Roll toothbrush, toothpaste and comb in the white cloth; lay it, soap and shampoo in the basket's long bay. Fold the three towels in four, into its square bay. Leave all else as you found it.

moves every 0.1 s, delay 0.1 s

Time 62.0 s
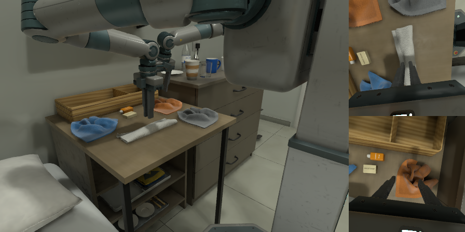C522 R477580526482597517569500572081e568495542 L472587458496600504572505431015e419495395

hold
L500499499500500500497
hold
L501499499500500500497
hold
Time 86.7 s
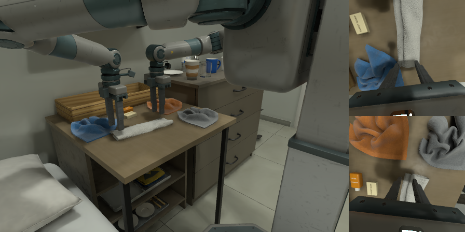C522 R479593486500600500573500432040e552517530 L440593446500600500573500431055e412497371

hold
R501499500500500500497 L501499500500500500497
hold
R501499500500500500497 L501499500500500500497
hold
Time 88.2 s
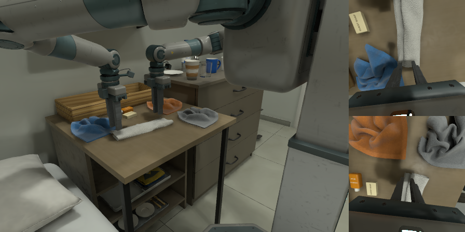C522 R479593486500600500572500431022e551517530 L440594445500600500573500431031e412497370

L501499500500500501497
hold
R501500500 L502499502499501500497e501498507
R500502500498502498500 L504501511498503498500e503499517
R500504501497504496500 L505503520497506496497
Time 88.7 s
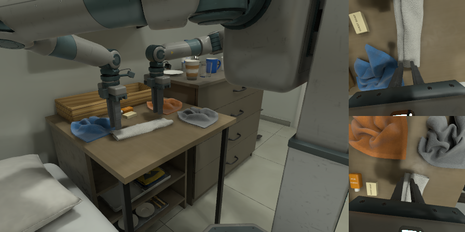C522 R479593486500600500572500431022e551517530 L440594446500600500572500431025e412497371

R499506502495506495500 L506506525496507495500
R499507502495506495500 L505507524496508495500
R500507501495506495500 L505507518496508495500
R500507500496505495500 L504507513496507495500
R500508499498504497500 L503508507498505497500
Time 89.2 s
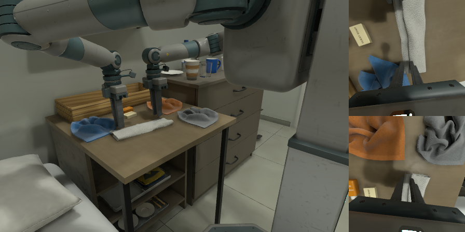C522 R478597487508599493566489425022e550519528 L442597455508599493564489423022e416499383

R500510499 L502509503
R501511499 L502510500500501500500
R502511500 L502509500
R502509500 L502508500
R501507500500500500497 L502506500500500500497
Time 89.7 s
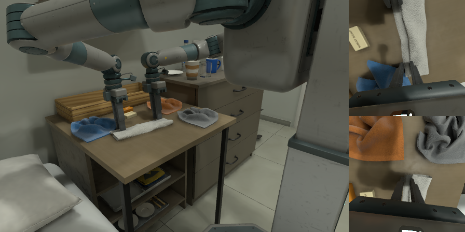C522 R478601487509599492564488424022e549522527 L442601456509599492562488422022e417502385

hold
R501501499500500500497 L502501498500500500497
R502500498 L502500497
R503500497500500500497 L502500497500500500497
R504500497 L503499496
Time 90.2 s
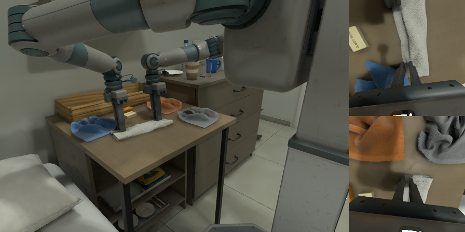C522 R478602487509599492564488424013e549522527 L443602456509599492562488422013e417503385

R504500497500500500497 L503499496500500500497
R504500497 L503499497
R503499497500500500497 L502499498500500500497
hold
L501499499
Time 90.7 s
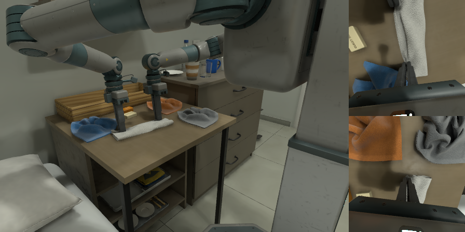C522 R479602486509599492564488424004e550522527 L443602455509599492562488422005e416503384

R501499499500500500497 L501499499500500500497
hold
L502499499
R501500499
hold
R501500499500500500507 L501499499500500500507
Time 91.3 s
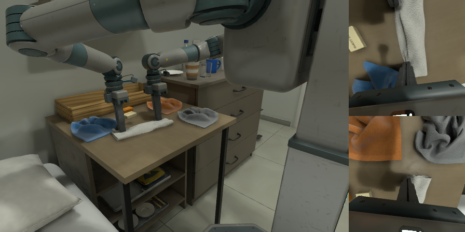C522 R479602485509599492564488424002e550522527 L444602454509599492562488422002e416503384

hold
hold
hold
hold
R502490499500500501500 L501490499500500501500
R503480497 L502481498501500501500
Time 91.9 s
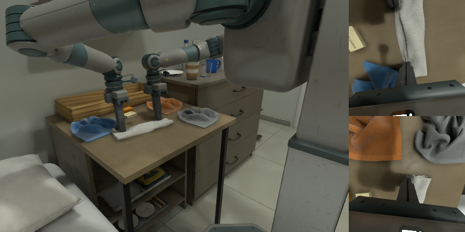C522 R479602485509599492564488424002e550522527 L444602454509599492562488422002e416503384

R505472496501500501500 L503473497e496483496
R507468493501500501500e500482507 L505470495501500501500
R510466488502500501500 L507467491501499502500
R513464484502500502500 L512465486501499502500
R518466479502500502500 L516466481502499502500
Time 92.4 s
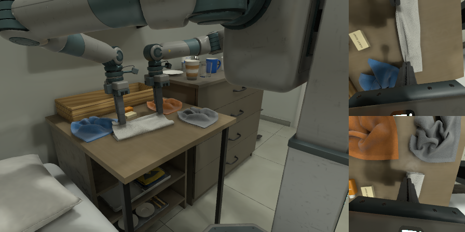C522 R482590483507600493564490424002e550517529 L445591453507600493562490422002e415496382

R521471475502500502500 L520471476502499502500
R523479473501499502500 L522479473502498502500
R524487471502499502500 L523488471501498502500
R525494471 L524493471501498502500
R526498470502498501500 L525498470501499502500
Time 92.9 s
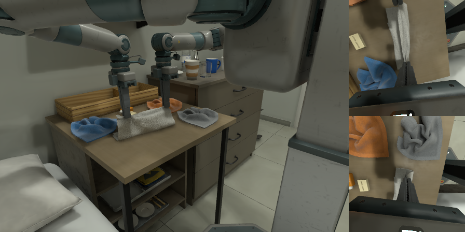C522 R490581472503600496565495424002e551513531 L453581442504600497564495423002e412490374

R526505470502498501500 L527504470502498502500e498503488
R526512470502498502500 L527512470502498502500
R525520472502499502500 L527520471502497502500
R524525475501498502500 L526525472501497502500
R521527479 L524526476501497501500
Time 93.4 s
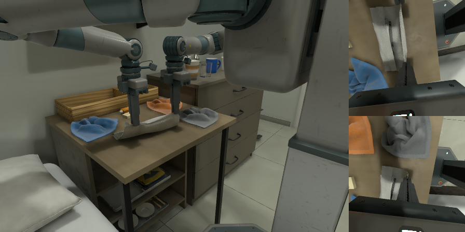C522 R500585460501600500567499426002e550517529 L464585430501600500567499425002e412492368

R518526483500497501500 L521525479500496500500
R515524486500496500500 L520524482500496500500
R513523489500496500500 L518523484500496500500
R511523492500496500500 L517522486500496500500
R509521495500496501500 L515520489500496500500
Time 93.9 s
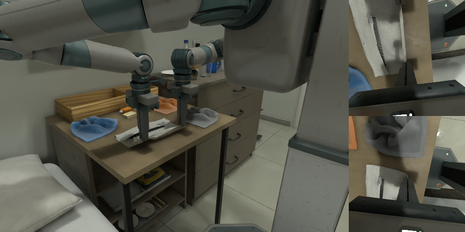C522 R507597454500600500571499429002e551527526 L472597422500600500571500429002e413504367

R506515498 L511513493
hold
hold
hold
hold
R501499499500500500517 L500500500500500500517
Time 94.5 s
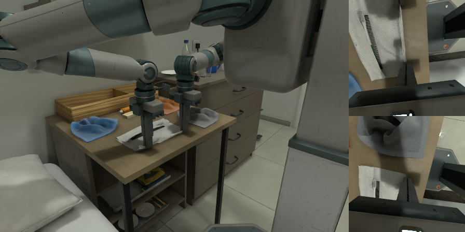C522 R509601453500600500572500431002e553530525 L475601420500600500572500431002e414508367

hold
hold
hold
hold
hold
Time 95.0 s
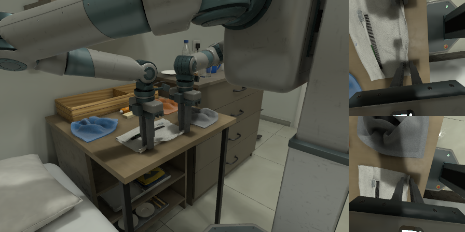C522 R509601453500600500572500431019e553530525 L475601420500600500572500431019e414508367

hold
R502492499 L502492498
R503485499 L503486497
R503481499 L502482497
R502482501 L500483498
R496487508 L493487502500498500500
R488490518e501484508 L484490508500497500500e498486494
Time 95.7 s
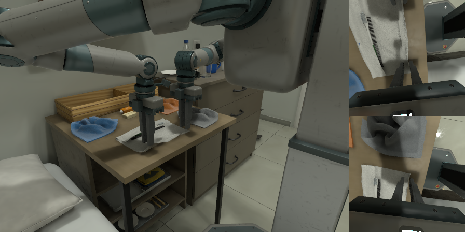C522 R509596453500600500572500431019e552527526 L475596419500600500572500431019e413505367

R476493531500501500500 L472493515500495500500e497484493
R467494542 L463494520500495500500
R463496545500501500500 L460496523500495500500
R464497544500501500500 L462497523500495501500
R469500537 L468501521500496501500
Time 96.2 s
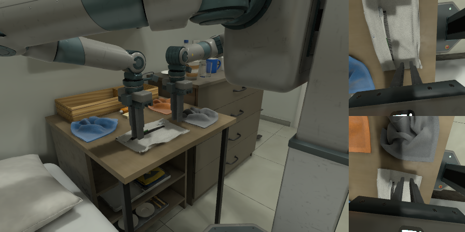C522 R498593467500600500572500430019e554519531 L462593426501600500577499436019e412499363

R475504530501502501500 L474504517501496501500
R481509522 L481509513500497500500
R486511516 L487511509500497500500
R492512509500501500500 L493512505
R497512504 L497511503
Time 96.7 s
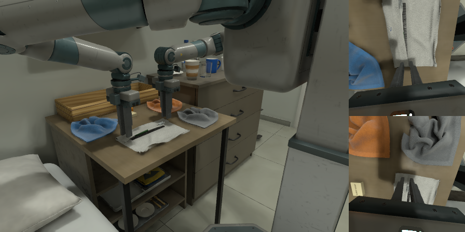C522 R488595477500600500570500429019e554518531 L453596432501600500580499440019e412499364

R500511501 L500510501
R501511499 L501510500
R501510500 L502509499
R501510500 L501508499
R501506500 L501505500
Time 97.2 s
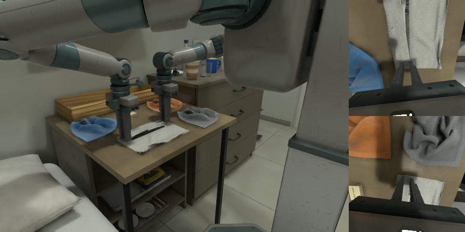C522 R487601478500600500570500429019e554522530 L452601433501600500580499440019e412503364

L501503500
hold
hold
hold
hold
R500501500500500500497 L500500501500500500497
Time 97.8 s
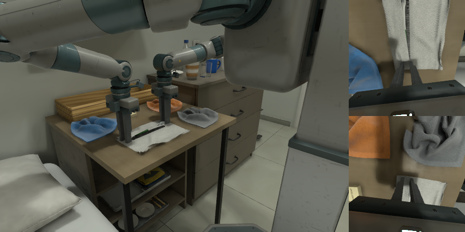C522 R487602478500600500570500428019e554522530 L452602433500600500580500440019e413503365

R499501501 L499500501
R499501502500500500497 L499500502500500500497
R498501502 L498500502
R499501502500500500497 L499500502500500500497
R499501502 L499501501
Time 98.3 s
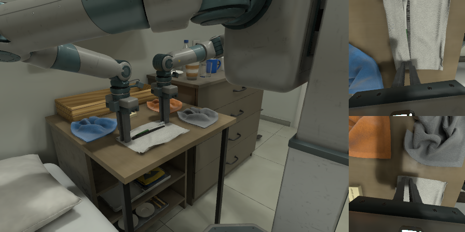C522 R487602479500600500570500428011e554522529 L451602433500600500580500440011e413503365

R500501501500500500497 L500501501500500500497
hold
R500501500500500501497 L500500500500500500497
hold
hold
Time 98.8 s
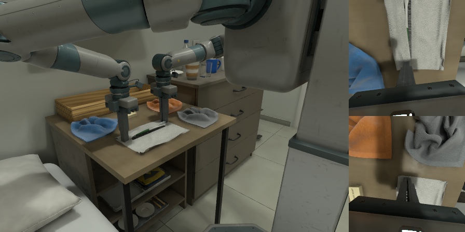C522 R486602479500600500570500428003e554522529 L451602434500600500580499440000e413503365

hold
R501501501500500500500
hold
hold
hold
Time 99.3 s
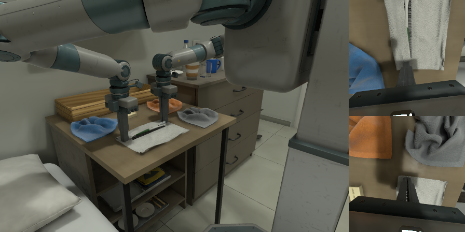C522 R486602479500600500570500428003e554522530 L451602434500600500580499440000e413503365

hold
hold
hold
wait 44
R500495500 L500495500500501501500e499494502
R500490501 L500489500500502501500
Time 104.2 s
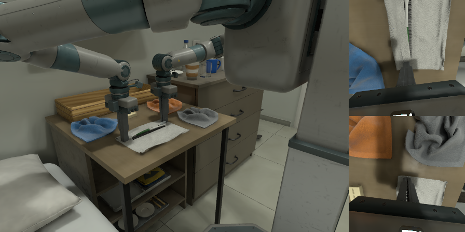C522 R486602479500600500570500428003e554522530 L451602434500600500580499440000e412503365

R500484501 L499484502500503500500
R500482501 L499481503500503500500
R500481501 L497481503500503500500
R498482502500499500500 L496481504500503500500
R496481504 L494481506500503500500
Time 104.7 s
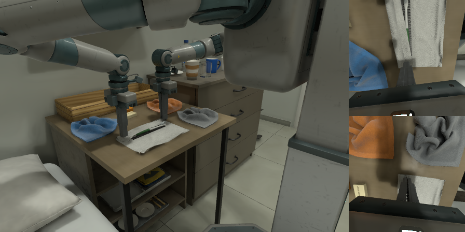C522 R486596480500600500570500428003e554519531 L450596435500600500578500438000e412499365

R495481505 L492482508500503500500
R494481507500499500500 L490482510500503500500
R494483507 L490482511
R495488505 L493487508500502500500
R498493503
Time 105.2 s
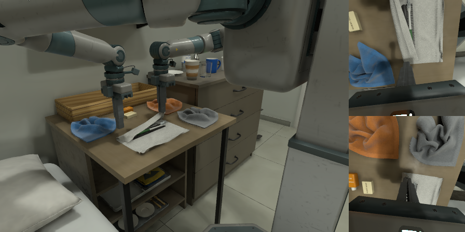C522 R484589482500600500571500429003e552514532 L446589438500600500575500434000e411494365

L499497501
hold
hold
hold
L506502497500497500510
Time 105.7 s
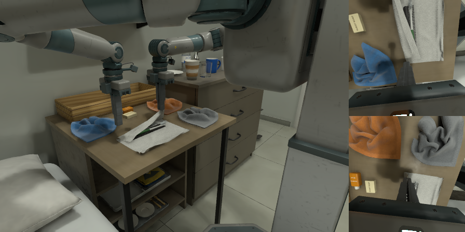C522 R483587483500600500571500430003e552513532 L445587439500600500575500434000e411493366

L511505494500494500520
L515508491500492500500
L515509490500491501510
L514510490500491501500
L514510491500491500503e501508501
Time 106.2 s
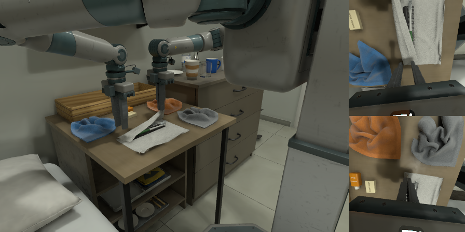C522 R483587483500600500571500430003e552513532 L449590437500600500580500439030e412495365

L514511491500492500500e501509501
L513513491500493500503e501510500
L512514492500493500500e501511500
L510514493500494500500
L506513496
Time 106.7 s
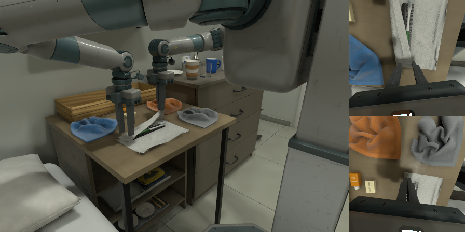C522 R483587483500600500571500430003e552513532 L454596433500600500587500450036e412500365

L504512498500498500500
L502511499
L501510500
L501508500
L501506500
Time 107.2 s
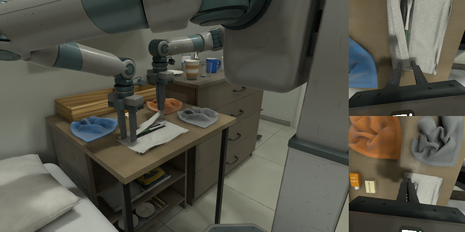C522 R483587483500600500571500430003e552513532 L455600432500600500588500452036e412503365

hold
hold
hold
L500499499500500500497
L500499500
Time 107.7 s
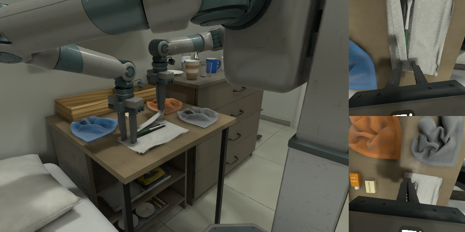C522 R483587483500600500571500430003e552513532 L455602432500600500588500452036e413504366

L500499500500500500496
hold
L500500500500500500497
L499500501
L499499501500500500497
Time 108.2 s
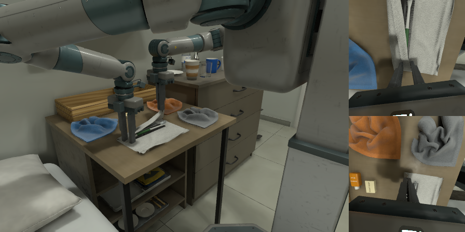C522 R483587483500600500571500430003e552513532 L455602432500600500588500452026e413504365

L498499501
L497499501500500500497
L497499502
L497499502500500500497
L498499502
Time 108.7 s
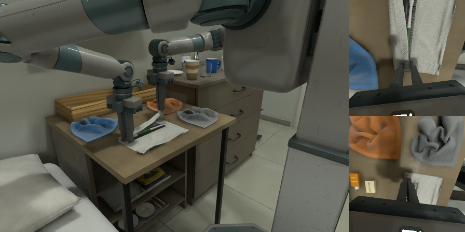C522 R483587483500600500571500430003e552513532 L453602433500600500588500452020e413504365

L498500501500500500497
hold
L500499500500500500497
hold
L501499500500500500497
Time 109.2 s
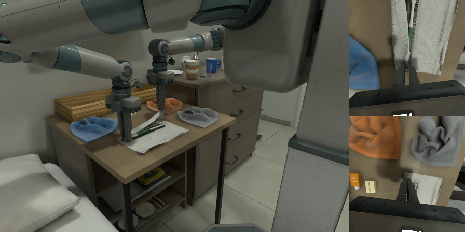C522 R483587483500600500571500430003e552513532 L452602434500600500588500452011e413503365

hold
L500500500500500501497
hold
hold
L501500500500500500500
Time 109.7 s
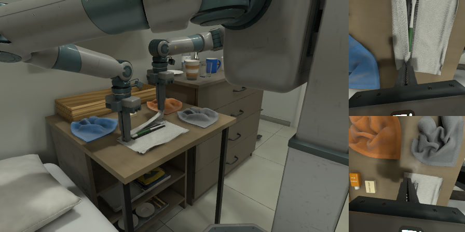C522 R483587483500600500571500430003e552513532 L452602434500600500588500452003e413503365

hold
L501500500500500500507
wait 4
R501498499500499500500 L500493499500503500500
L498487500500506500500
R501496499500498500500 L497481501500508500500
R502496499 L496479502500509500500
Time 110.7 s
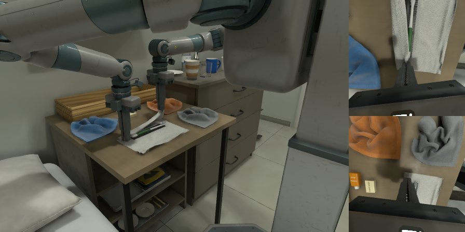C522 R483587483500600500572500430003e552513532 L452600434500600500586500449003e412501365

R502495499 L495479503500509500500
R503496499 L493480504500509500500
R503495498 L491480506500509500500
R503495498 L489481507500509500500e499484503
R504495497 L487481509500509500500
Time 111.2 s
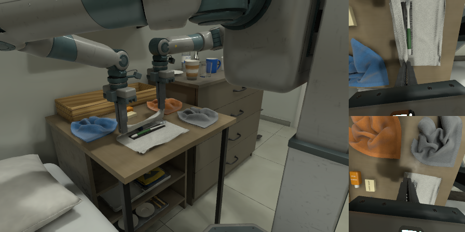C522 R483586482500600500572500431003e552512532 L449592435500600500579500438003e411495364

R504495497 L486482510500509500500
L490487507
hold
R502499499
hold
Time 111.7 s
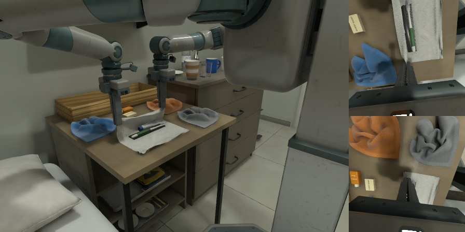C522 R484585481500600500572500431003e552512532 L444586438500600500573500431003e411492365

L501499500
hold
hold
R501499500
hold
L502499500
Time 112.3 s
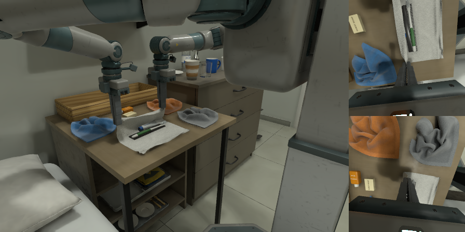C522 R484585481500600500572500431003e552512532 L444586438500600500573500431003e411492365

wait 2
L501499500
hold
R501498500 L501498500
R502496500 L501496499
R503494500 L501495498
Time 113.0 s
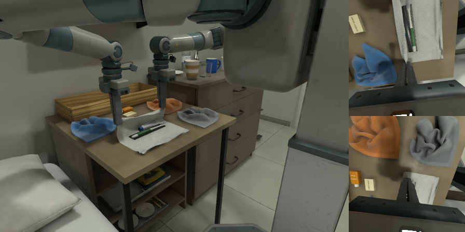C522 R484584481500600500572500431003e552512532 L444586438500600500573500431003e411492365

R504493499 L500494498
R504492499 L500494497
R504492500 L500493497
R504492500 L500493497
R504493500 L501494497
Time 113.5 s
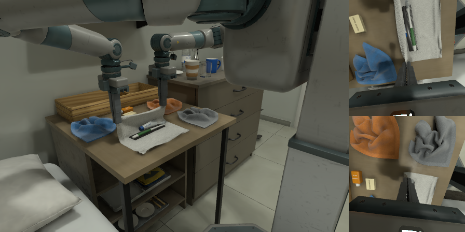C522 R485582481500600500572500431003e553510533 L444584438500600500573500431003e411491364

R504494499 L501495498
hold
hold
hold
hold
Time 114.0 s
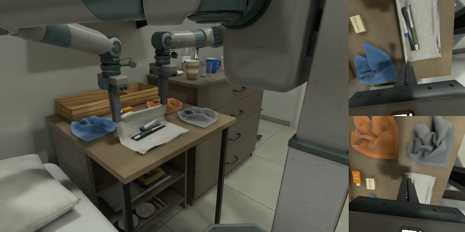C522 R486580481500600500572500431003e553509533 L444583437500600500573500431003e411490363

R494502506 L497501504503500498500
R488506511 L494504509505500496500
R483510515 L492507512507500494500
R483512515 L491509513508500493500
R484514514 L492509512509500492500
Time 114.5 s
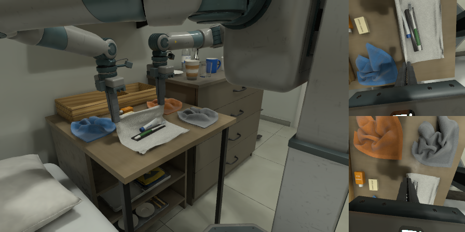C522 R482582485500600500572500431003e552510533 L442585440505600505573500431003e411491361

R486516513 L492510511509500492500
R486520512 L493512511509500493500
R487523512 L492515510508500493500
R487528512 L493517510508500493500
R489529512 L493519509508500493500
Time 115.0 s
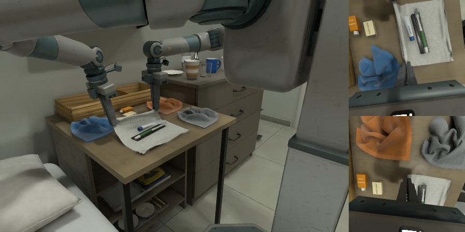C522 R476590490501600500572499431003e550513531 L438590445516597517573500431003e411497355

R491527509 L495516507509500492500
R494520507501500501517 L496512505508500493500
R497512504 L498507503506500495500
hold
L501500501
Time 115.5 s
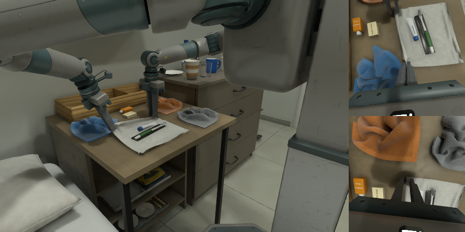C522 R472600493500600500572500431020e549518528 L436596447526593527573500431003e412504349

R501499500
hold
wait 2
R501491500500500500503
R501484500499500500504
R500479501
